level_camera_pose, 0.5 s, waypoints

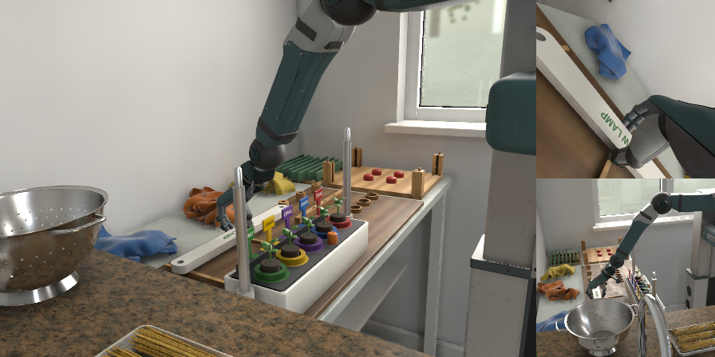R -88 388 981, 12 98 17, -83 0 55, 41, tips 15 19 125, 21 75 125, 4 75 126. Base. Camera 427, -1 26 97, 100 4 0
R478597495512598517417500555041t500500500i500500500m500500500 B500500500

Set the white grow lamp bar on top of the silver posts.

R478598495511598517417500555019t503535489i500477494m500486496
